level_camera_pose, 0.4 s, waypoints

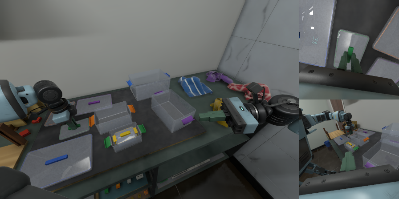R 177 282 242, -96 26 10, 10 0 99, 0. L -372 447 328, 1 100 0, -43 0 90, 12. Base. Camera 484, 0 65 76, 100 0 0
R544570310404526510510500599000 L407612332501600500457500590012 B500500500

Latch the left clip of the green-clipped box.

L411592331501600501457500590000
